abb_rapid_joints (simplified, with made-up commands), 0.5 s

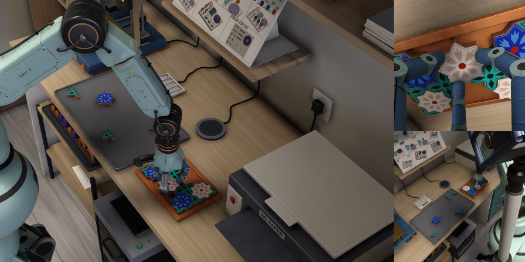R joints 31 41 106 10 28 -85, 399 -254 43, 1 1 -100, 70 72 1, 44, tips 0 -28 146, 28 14 147, -27 15 147. Torso joints 288. Base. Camera -239 -1265 1372, 43 59 -68, 82 -57 3
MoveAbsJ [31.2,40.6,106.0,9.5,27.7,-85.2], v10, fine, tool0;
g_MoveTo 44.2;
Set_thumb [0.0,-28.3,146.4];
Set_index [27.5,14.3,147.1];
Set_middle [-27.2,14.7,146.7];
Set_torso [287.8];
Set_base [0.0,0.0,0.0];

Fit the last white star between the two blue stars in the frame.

MoveAbsJ [31.2,41.5,105.8,9.8,26.9,-85.4], v20, fine, tool0;
g_MoveTo 29.3;
Set_thumb [0.0,-24.5,145.2];
Set_index [18.6,10.6,144.4];
Set_middle [-19.2,11.7,144.1];
Set_base [-0.1,0.1,0.0];
